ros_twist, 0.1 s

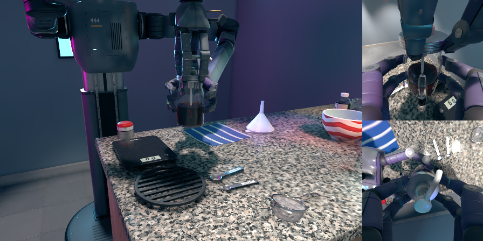R 672 123 273, 0 0 -100, 97 -25 0, 57, tips 23 -37 175, 22 38 175, -22 35 175, -22 -35 175. L 672 125 197, 84 -49 -26, -50 -86 0, 68, tips 22 43 176, 22 -44 176, -22 -44 176, -22 44 175. Camera 1281 -185 352, -87 40 -29, 42 91 0

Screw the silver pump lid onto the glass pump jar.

right_twist: {linear: {x: -0.009, y: 0.004, z: 0.000}, angular: {x: 0.00, y: 0.00, z: -1.28}}
right_gripper: {position: 0.042}
right_thumb: {thumb_x: 0.000, thumb_y: 0.000, thumb_z: 0.000}
right_index: {index_x: 0.000, index_y: 0.010, index_z: 0.010}
right_middle: {middle_x: 0.000, middle_y: 0.000, middle_z: 0.000}
right_ring: {ring_x: 0.000, ring_y: 0.000, ring_z: 0.010}
left_twist: {linear: {x: 0.000, y: 0.000, z: 0.000}, angular: {x: 0.00, y: 0.00, z: 0.00}}
left_gripper: {position: 0.053}
left_thumb: {thumb_x: 0.000, thumb_y: 0.000, thumb_z: 0.000}
left_index: {index_x: 0.000, index_y: 0.000, index_z: 0.000}
left_middle: {middle_x: 0.000, middle_y: 0.000, middle_z: 0.000}
left_ring: {ring_x: 0.000, ring_y: 0.000, ring_z: 0.000}
